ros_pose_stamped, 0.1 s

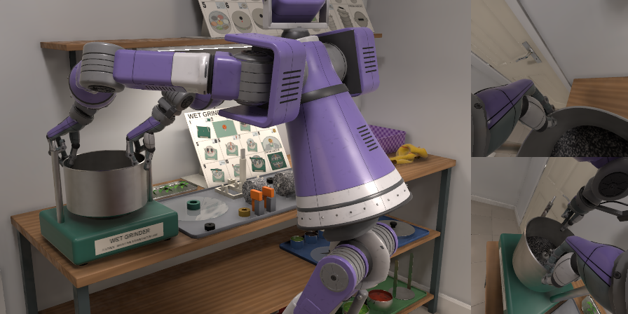R 451 144 223, 0 0 -100, 86 51 0, 5, tips 15 35 126, 23 55 125, 7 55 125, -10 43 55. L 638 254 225, 0 0 -100, -86 -51 0, 0, tips 15 -37 125, 25 -51 126, 7 -53 124, -10 -43 56. Base. Camera -598 1079 610, 59 -76 -26, -79 -61 0
right_pose: {position: {x: 0.4514, y: 0.1437, z: 0.2226}, orientation: {x: 0.495, y: 0.869, z: -0.001, w: 0.002}}
right_gripper: {position: 0.0046}
right_thumb: {thumb_x: 0.0151, thumb_y: 0.0352, thumb_z: 0.1258}
right_index: {index_x: 0.0234, index_y: 0.0548, index_z: 0.1246}
right_middle: {middle_x: 0.0069, middle_y: 0.0548, middle_z: 0.1248}
right_ring: {ring_x: -0.0100, ring_y: 0.0431, ring_z: 0.0553}
left_pose: {position: {x: 0.6382, y: 0.2535, z: 0.2254}, orientation: {x: -0.870, y: 0.493, z: -0.003, w: 0.000}}
left_gripper: {position: 0.0001}
left_thumb: {thumb_x: 0.0148, thumb_y: -0.0368, thumb_z: 0.1246}
left_index: {index_x: 0.0245, index_y: -0.0512, index_z: 0.1260}
left_middle: {middle_x: 0.0074, middle_y: -0.0527, middle_z: 0.1245}
left_ring: {ring_x: -0.0101, ring_y: -0.0432, ring_z: 0.0557}
base: {forward: 0.0000, left: 0.0000, turn_left: 0.000}

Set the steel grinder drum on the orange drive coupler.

right_pose: {position: {x: 0.4518, y: 0.1425, z: 0.2229}, orientation: {x: 0.494, y: 0.869, z: -0.002, w: 0.002}}
right_gripper: {position: 0.0070}
right_thumb: {thumb_x: 0.0152, thumb_y: 0.0343, thumb_z: 0.1243}
right_index: {index_x: 0.0233, index_y: 0.0598, index_z: 0.1246}
right_middle: {middle_x: 0.0069, middle_y: 0.0593, middle_z: 0.1248}
right_ring: {ring_x: -0.0100, ring_y: 0.0426, ring_z: 0.0563}
left_pose: {position: {x: 0.6378, y: 0.2541, z: 0.2225}, orientation: {x: -0.870, y: 0.493, z: -0.001, w: -0.001}}
left_gripper: {position: 0.0041}
left_thumb: {thumb_x: 0.0148, thumb_y: -0.0344, thumb_z: 0.1236}
left_index: {index_x: 0.0245, index_y: -0.0557, index_z: 0.1260}
left_middle: {middle_x: 0.0074, middle_y: -0.0572, middle_z: 0.1245}
left_ring: {ring_x: -0.0101, ring_y: -0.0427, ring_z: 0.0567}
base: {forward: 0.0000, left: -0.0002, turn_left: 0.000}
